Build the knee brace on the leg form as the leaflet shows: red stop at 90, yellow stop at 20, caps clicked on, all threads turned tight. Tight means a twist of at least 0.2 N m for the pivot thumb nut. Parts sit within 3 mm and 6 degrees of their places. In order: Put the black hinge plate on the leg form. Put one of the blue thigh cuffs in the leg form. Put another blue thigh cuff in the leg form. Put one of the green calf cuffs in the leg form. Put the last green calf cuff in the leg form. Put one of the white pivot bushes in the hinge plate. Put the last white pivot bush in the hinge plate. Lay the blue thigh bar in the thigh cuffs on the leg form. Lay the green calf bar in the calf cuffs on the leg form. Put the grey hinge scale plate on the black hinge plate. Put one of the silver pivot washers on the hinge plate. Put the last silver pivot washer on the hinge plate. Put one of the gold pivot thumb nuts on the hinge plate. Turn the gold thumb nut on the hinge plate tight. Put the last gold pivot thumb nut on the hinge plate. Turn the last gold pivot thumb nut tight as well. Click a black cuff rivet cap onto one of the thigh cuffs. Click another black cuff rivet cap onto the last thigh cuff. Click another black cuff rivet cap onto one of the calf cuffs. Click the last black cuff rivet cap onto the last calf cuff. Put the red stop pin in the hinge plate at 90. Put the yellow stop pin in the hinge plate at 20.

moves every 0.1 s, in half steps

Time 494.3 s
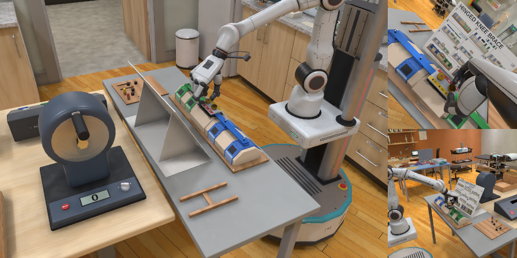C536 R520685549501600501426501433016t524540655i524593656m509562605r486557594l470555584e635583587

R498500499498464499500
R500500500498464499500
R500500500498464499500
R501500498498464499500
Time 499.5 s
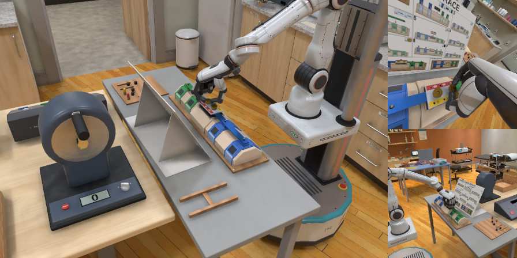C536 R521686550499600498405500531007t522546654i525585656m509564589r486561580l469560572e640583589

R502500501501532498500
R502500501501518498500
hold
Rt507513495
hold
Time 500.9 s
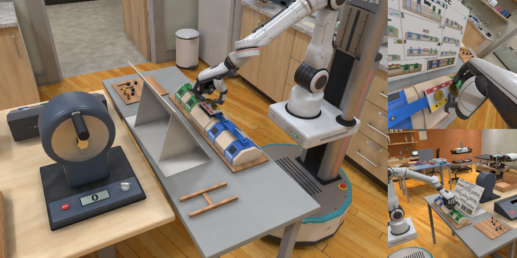C536 R521686550499600498409500542017t523540654i524594656m509562597r486558584l469557576e637583588

Ri500501501m500500508r500499506
R500498503500494500500t501500500m500500506r500500503l500500504
R499498502500480500500i500499501r500500503l500500502
R499498502500468500500i500499500l501500502
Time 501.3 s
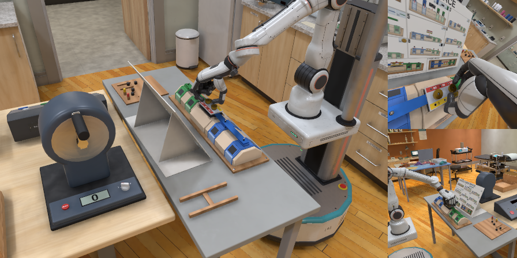C536 R521686550500600499405500532017t524540654i524594657m509561604r486557590l469556582e638583588

R500498500500464500500m499500501r500500503l501500502
R499498502500464500500r500500503l501500502
R499498502499464502500
R499498502499462502500l500499501
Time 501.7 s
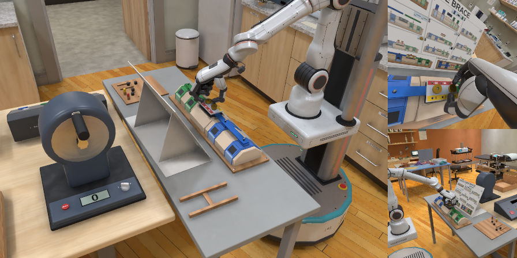C536 R521686550501600499400501505016t524540654i524593656m508561605r486557593l470556584e642583590

R499496502499464502500
R499496502499464502500
R499498502500464500500
R499500502500464500500
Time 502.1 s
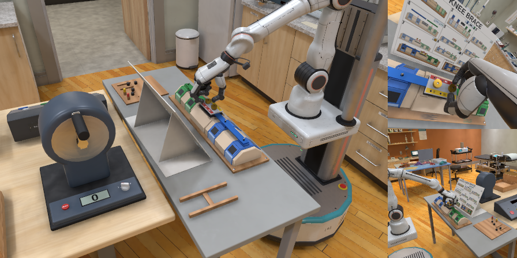C536 R520686550501600500402501480016t524540654i524593656m508561605r486557594l469555585e643583590

R497498500497464500500
R497498500497464500500
R499498502498466499500
R500500500498464499500
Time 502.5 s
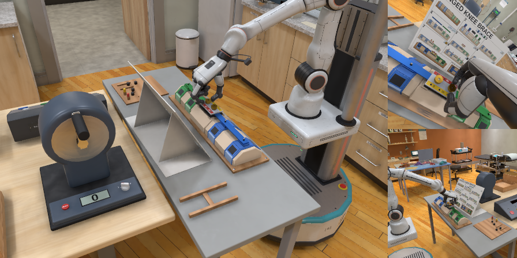C536 R520686550501600500411501455016t524540654i524593656m508561605r486557594l469555585e640583588

R498498499498464499500
R498498499498464499500
R500500500498464499500
R501500498498464499500
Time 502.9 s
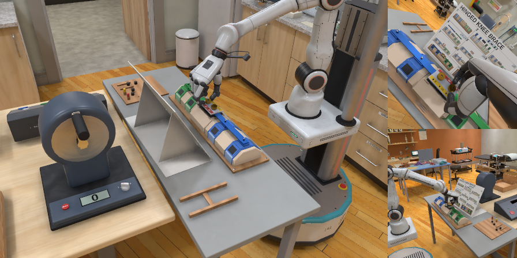C536 R520686549501600500429501429016t524540654i524593656m508561605r486557594l469555585e635583588

R498500499500464500500
R498500499500462500500
R500500500498464499500
R501498498498464499500
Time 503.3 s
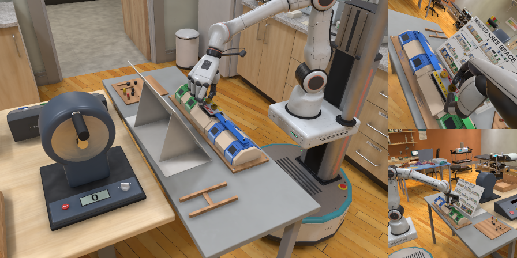C536 R519686549500600500452500412016t524540654i524593656m508561605r486557594l469555585e627583587

R501500498498464499500
R500500500500464497500
R500500500501464498500
R501500498501470498500
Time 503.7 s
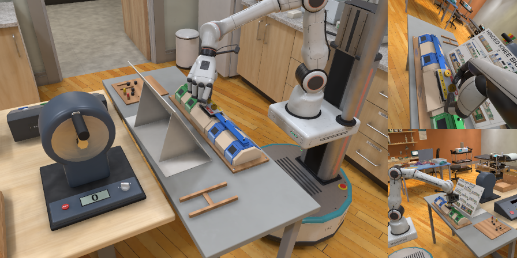C536 R519685548500600500478500403016t524540654i524593656m508561605r486557594l469555585e619584587

R503500500500484497500
hold
hold
Rt500504500i500496500
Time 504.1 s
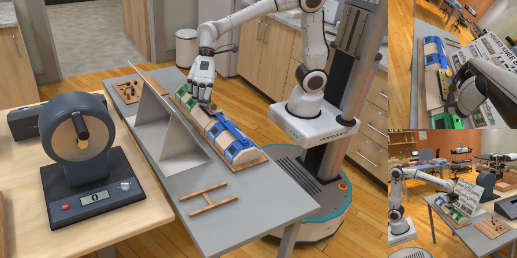C536 R520686548501600500482500402016t524540654i524593656m508561605r486557594l469555585e616585587

Rt500505500i500495500
Ri500495500
Ri501495500m500501501
Rt501497500i501495500
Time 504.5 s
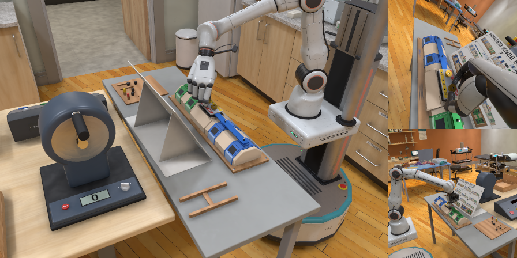C536 R520686548501600500482500402009t524544655i525588657m509561605r486557594l469555585e616585587

Rt500497500i500494500
Rt500501499i500498498
Rt501508497i501493496m500500497r500500497l501501497
Rt501513495i502488493m500499495r500500496l501501496
Rt502514495i503487493m500500495r500500496
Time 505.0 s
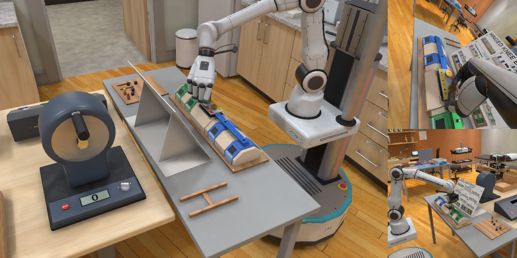C536 R520686548501600500481500402006t524545653i525585656m509561601r486557590l470556581e616585587

Rt502514495i503486493m500500495r500500496l501501496
Rm500500496r500500496
Rt501513495i502486494m500500496r500501496l501501497
Rm500500496r500501496l500501497
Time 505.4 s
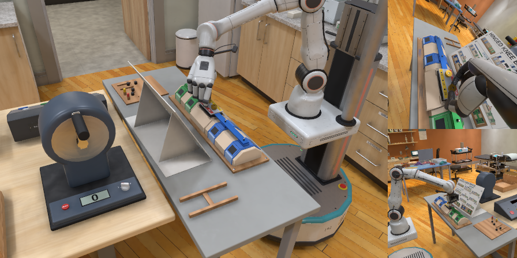C536 R519686548501600500481500402006t525546654i526585656m509562596r486558585l470557577e616585587

Rm500500496r499501496l500501497
R502498501500506500500m500500496r499501496l500501497
R502500501500520500500m500501496l500501497
R500500503500532500500
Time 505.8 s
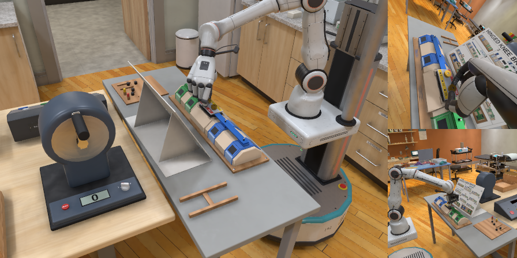C536 R520686548502600500472500404006t523546654i526585656m509562590r486559581l469559573e618585587

R500500503499536502500m500502498r500502498l500501499
R500500503500536503500
R502500504502536501500
R502500504502538501500
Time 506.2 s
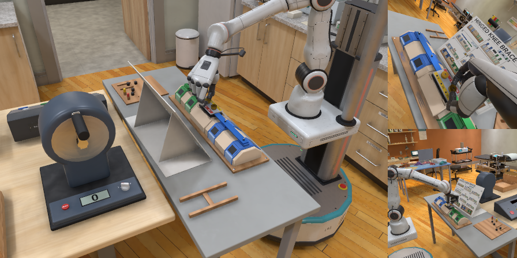C536 R520686549502600500447501415007t520546653i526585656m509564589r486560580l469560572e626583587

R502500504499538502500t507514495r499501499
R502500504499534502500
R500500503500524503500
R504500498502516501500
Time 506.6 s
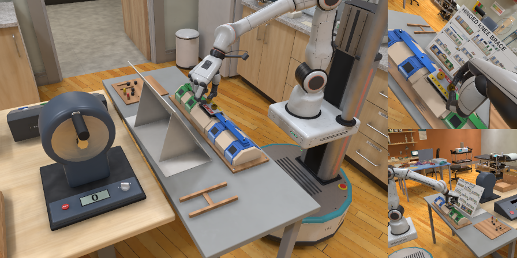C536 R519686549501600499430500429006t522547653i526583656m509564589r485561579l469560572e633583587

R506500499500512500500
R506500499500512500500
R506500499502512501500
R507500497502516501500
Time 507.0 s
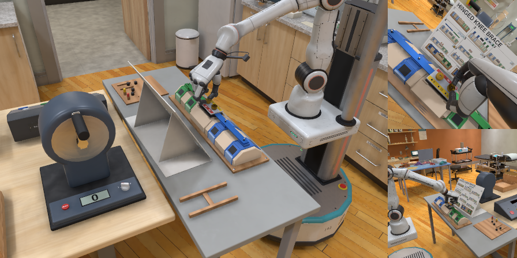C536 R519686550501600499424500435005t521547653i526583656m509564589r485561579l469560572e635583588

R507500497500526500500t507513495i502488494
R507500497500530500500
R507500497500524500500
R507500497500516500500
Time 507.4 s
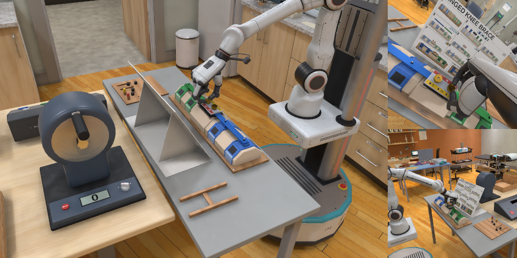C536 R519686550501600498413500451005t520547653i526583656m509564589r485561579l469560572e639583588

R505500496502512501500
R505500496502512501500t510513494
R505500496500514500500
R506500495501514498500
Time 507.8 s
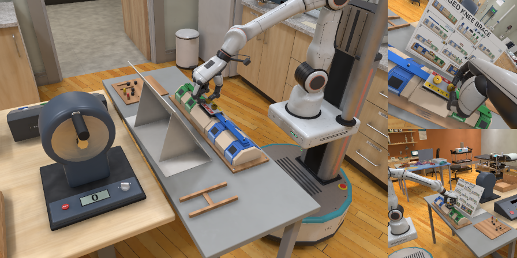C536 R519686550501600498409500459005t519547653i526583656m509564589r485561579l469560572e641583588

R506500495503514500500
R506500495502514501500
R506500495500512500500
R506500495501512498500t512513495i502489495
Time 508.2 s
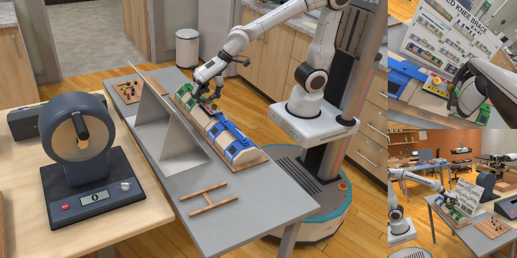C536 R519686550501600498406500467005t519547653i526583656m509564589r485561579l469560572e642583589

R506500495501514498500
R507500493503516500500t506512496i502488494
R509500491503524500500
R507500490501532498500
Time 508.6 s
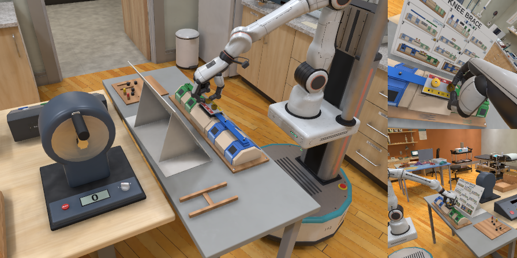C536 R520686551501600498402501482003t518549653i526583656m509564589r485561579l469560572e643583589

R507500490503536500500
R507500490503536500500
R506500492503536500500
R506500492503536500500
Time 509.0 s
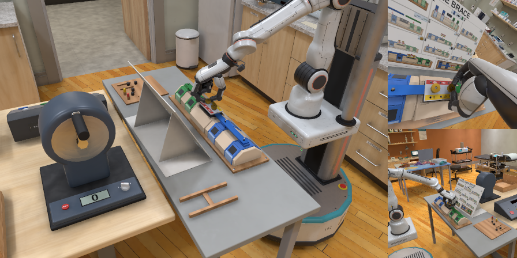C536 R520686551501600497400501509003t517549653i526583656m509564589r485561579l469560572e643583590

R506500492504538501500
R505500493504538501500
R505500493503536500500
R505500493503534500500
